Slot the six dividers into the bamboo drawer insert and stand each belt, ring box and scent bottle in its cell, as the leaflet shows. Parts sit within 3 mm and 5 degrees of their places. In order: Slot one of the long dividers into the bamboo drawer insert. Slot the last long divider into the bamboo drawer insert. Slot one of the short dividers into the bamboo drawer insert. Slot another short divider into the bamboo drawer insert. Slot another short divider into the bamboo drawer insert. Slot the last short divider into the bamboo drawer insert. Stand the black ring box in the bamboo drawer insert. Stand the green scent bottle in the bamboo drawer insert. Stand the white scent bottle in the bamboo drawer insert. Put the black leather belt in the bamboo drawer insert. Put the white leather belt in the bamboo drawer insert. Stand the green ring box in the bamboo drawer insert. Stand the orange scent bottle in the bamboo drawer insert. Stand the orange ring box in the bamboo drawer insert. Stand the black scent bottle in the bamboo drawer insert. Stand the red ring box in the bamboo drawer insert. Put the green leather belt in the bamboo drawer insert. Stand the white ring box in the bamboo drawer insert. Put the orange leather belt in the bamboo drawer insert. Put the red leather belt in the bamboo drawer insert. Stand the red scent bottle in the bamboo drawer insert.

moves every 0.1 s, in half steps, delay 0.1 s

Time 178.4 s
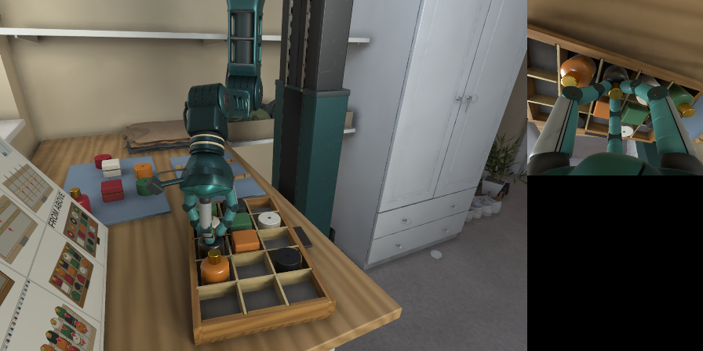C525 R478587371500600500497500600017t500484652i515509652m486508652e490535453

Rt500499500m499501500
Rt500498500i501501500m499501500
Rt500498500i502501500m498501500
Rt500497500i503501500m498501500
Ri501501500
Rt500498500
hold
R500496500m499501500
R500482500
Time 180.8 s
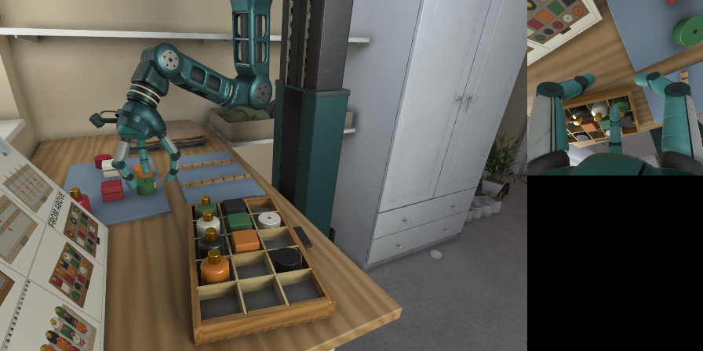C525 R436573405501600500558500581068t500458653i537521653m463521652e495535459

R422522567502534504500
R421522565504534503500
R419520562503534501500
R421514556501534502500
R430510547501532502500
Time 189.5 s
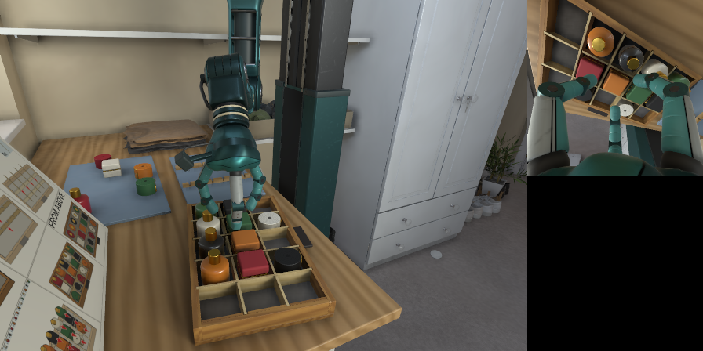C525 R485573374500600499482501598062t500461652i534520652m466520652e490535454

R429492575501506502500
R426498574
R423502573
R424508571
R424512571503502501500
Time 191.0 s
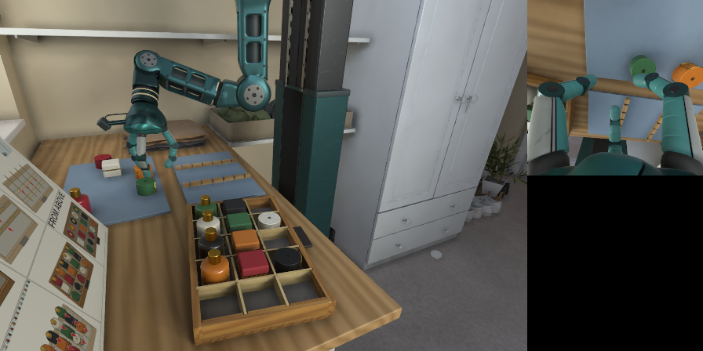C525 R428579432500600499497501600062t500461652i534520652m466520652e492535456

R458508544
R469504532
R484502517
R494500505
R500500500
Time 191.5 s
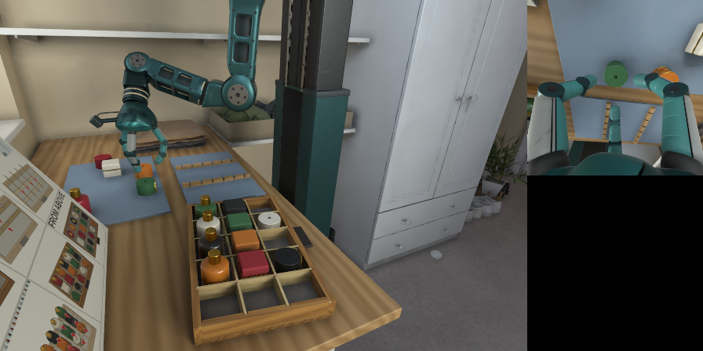C525 R422580440500600500498500600062t500461652i534520652m466520652e486535456

hold
R500504500
R500520500
R500536500
R500550500
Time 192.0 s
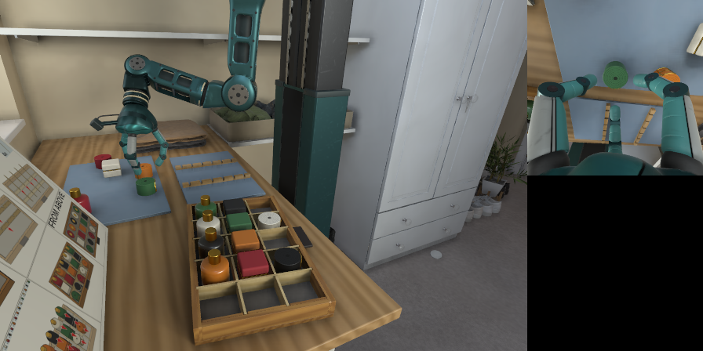C525 R422584440500600500498500600062t500461652i534520652m466520652e487535456

R500554500
R500546500
R500532500
R500516500
hold
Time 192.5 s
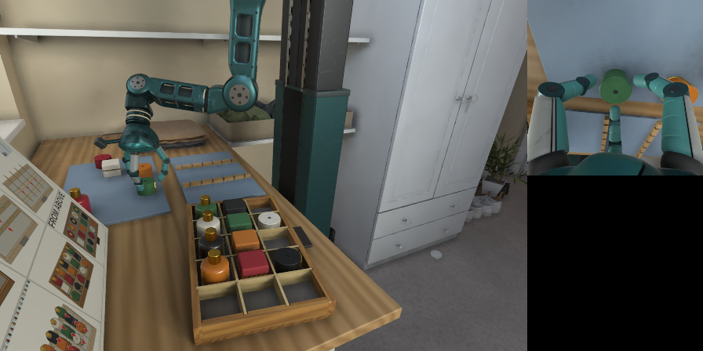C525 R422594440500600500498500600062t500461652i534520652m466520652e487535456

hold
Rt500502500i498499500m502499500
Rt500504500i496498500m504498500
Rt500504500
Rt500504500i496498500m504498500
Rt500504500i496498500m504498500
Rt500504500i496498500m504498500
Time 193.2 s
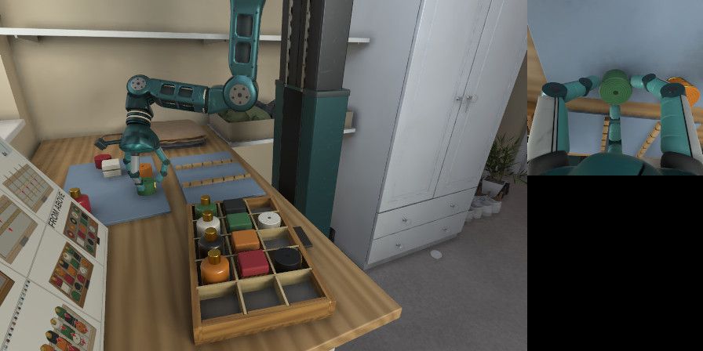C525 R422594440500600500498500600053t500465652i530518652m470517652e487535456

Rt500504500i496498500m504498500
Rt500501500i498499500m502499500
Rt500504499i493496498m506496498
Rt500508497i488493495m511494495
Rt500509497i487493495m512493495
R500498500
R500496500500502500500
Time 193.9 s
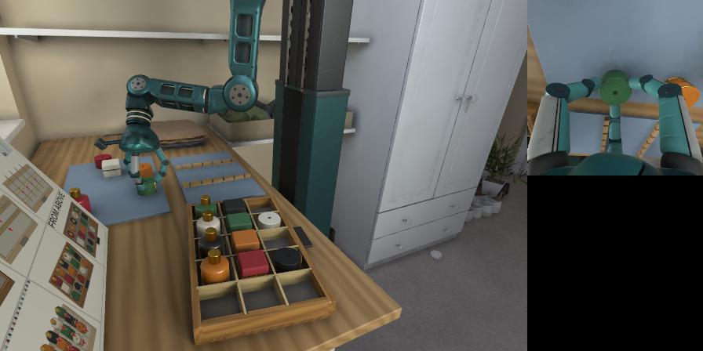C525 R422594440500600500498500600046t500469652i528516652m473516652e487535456

R500496500500512500500
R500498500500522500500
R500500500500530500500
R500500500500534500500
R500500500500538500500
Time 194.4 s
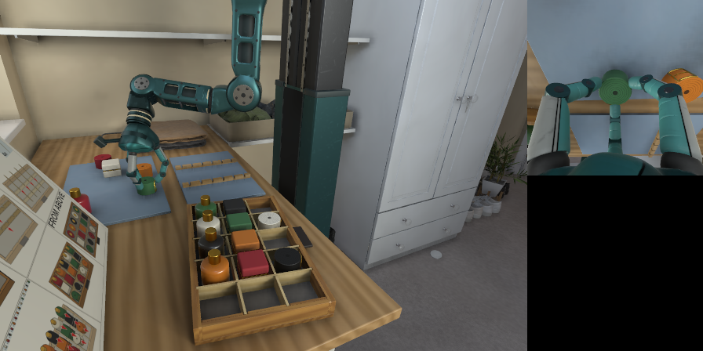C525 R422593440500600500518500598046t500469652i528516652m473516652e491535456

R500500500500538500500
R500500500500538500500
R500498500499536503500
R500498500501532502500
R500500500500528500500
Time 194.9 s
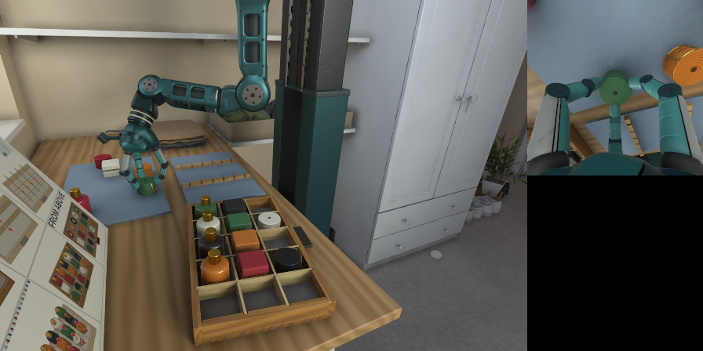C525 R422593440500600500547500588046t500469652i528516652m473516652e495535456

R500502500500516500500
Rt500507498i491495497m508495497
R500502500t500502499i497498499m503498499
Rt500499500i501500500m499500500
Rt500499500i501501500
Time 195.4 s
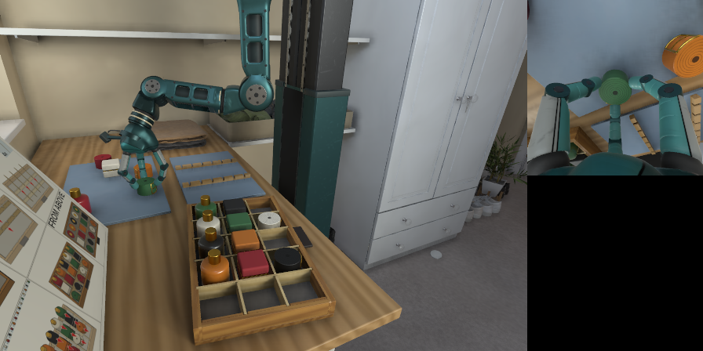C525 R421594440500600500556500583048t500468652i528516652m472516652e497535456

Rt500498500i501501500m499501500
Rt500498500i502501500m498501500
Rt500495500i504502500m495503500
Ri504502500
Rt500497500
Rt500498500
R500498500
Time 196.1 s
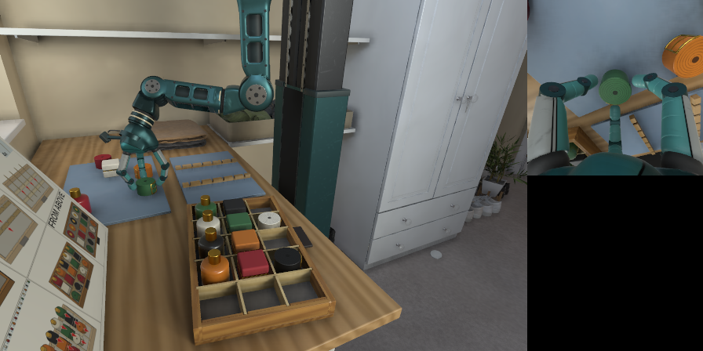C525 R421594440500600500556500583060t500462652i533519652m467519652e497535456

R500484500
R500470500500496500500
R500466500500488500500
R500470500500480500500
R500474500500472500500
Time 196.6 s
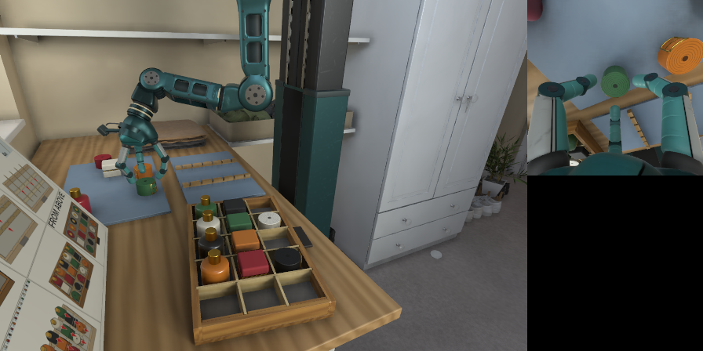C525 R422587440500600500549500587061t500461652i534519652m466519652e496535456

R500476500500468500500
R498480501500468500500
R500484500500468500500
R500486500500466500500
R500488500499468498500
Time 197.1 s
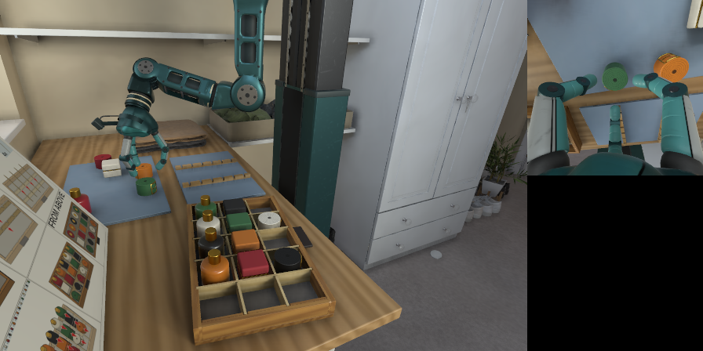C525 R422582440499600500521500598061t500461652i534519652m466519652e491535456

R500492500499472498500
R500492500502476499500
R500492500502480499500
R500492500500486500500
R500496500
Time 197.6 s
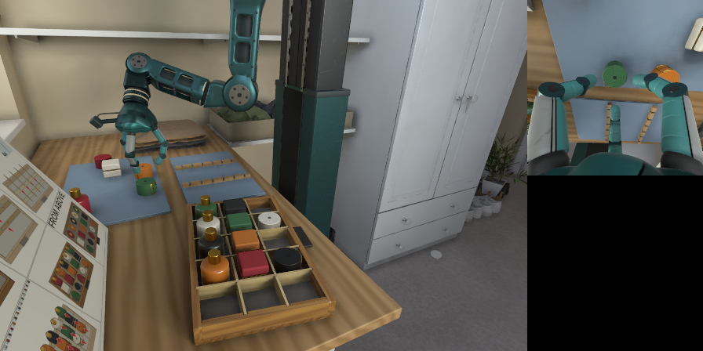C525 R421580440499600500501500600061t500461652i534519652m466519652e487535456

hold
hold
hold
R500520500
R500538500500498500500
R502550499
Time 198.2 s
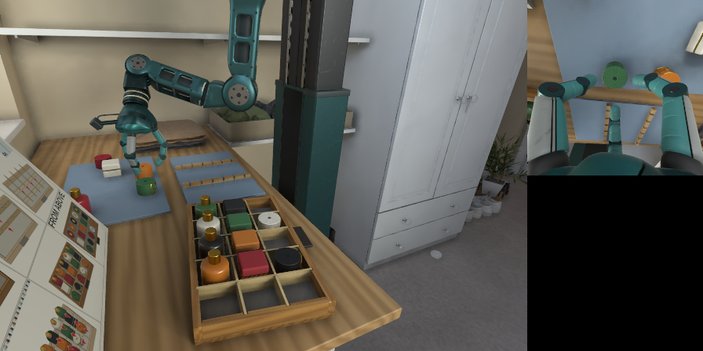C525 R422584440500600500500500600061t500461652i534519652m466519652e487535456

R500550500
R500544500
R500530500
R500516500
hold
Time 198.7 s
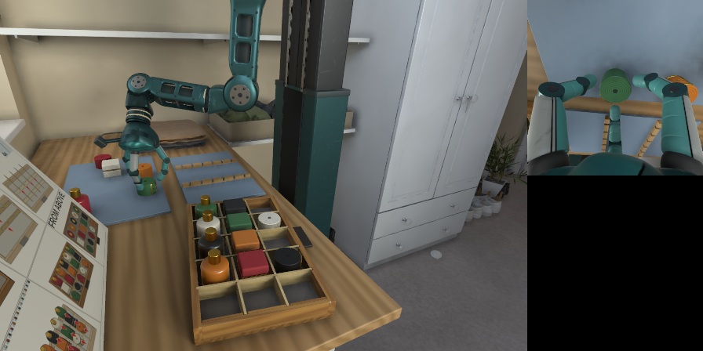C525 R422593440500600500499500600061t500461652i534519652m466519652e488535456

hold
Rt500502500i498499500m502499500
Rt500504500i496498500m504498500
Rt500504500i496498500
Rt500504500i496498500m504498500
Rt500504500i496498500m504498500
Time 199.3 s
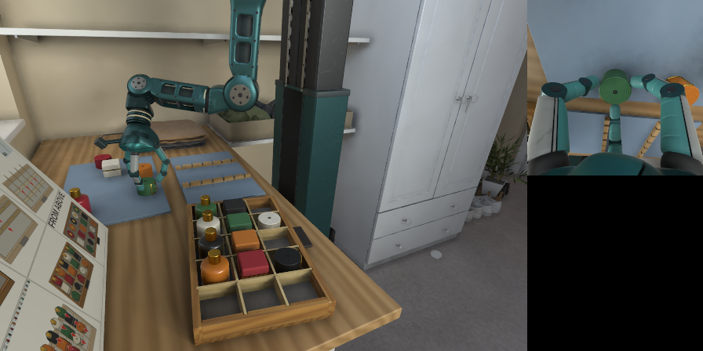C525 R422593440499600500499500600052t500465652i530517652m470517652e488535456

Rt500504500i496498500
Rt500504500i499499500m503498500
Rt500502499i496498498m503498499
Rt500505498i491495497m508496497
Rt500509497i487492495m512493496
R500498500m512493496
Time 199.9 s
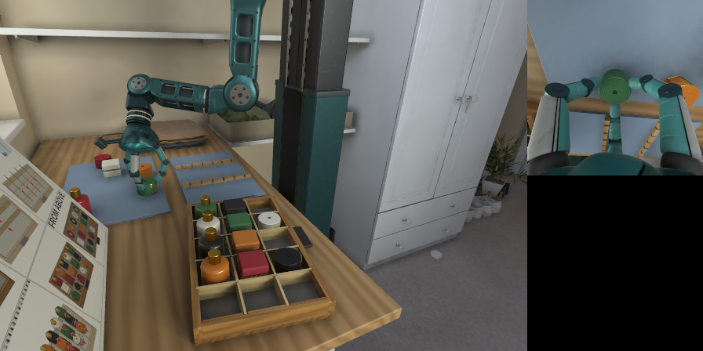C525 R422593440499600500499500600047t500468652i527516652m473516652e488535456

R500482500t500509497
R502466499
R504448495
R512440489
R534448466500498500500
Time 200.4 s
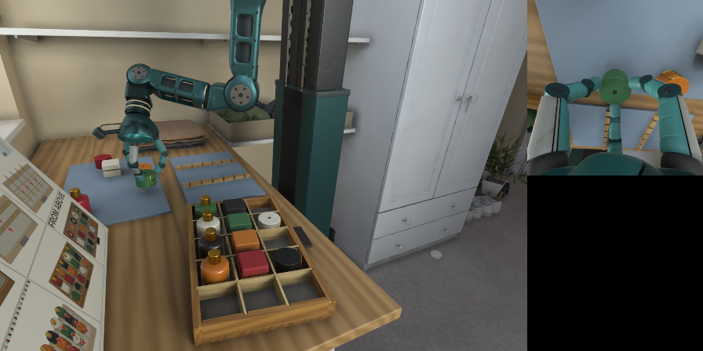C525 R422585439499600500499500600046t500468652i527516652m473516652e488535456

R561464444499494498500
R574476430499492498500
R578480428500490500500
R578482428500488500500
R576482429499486498500
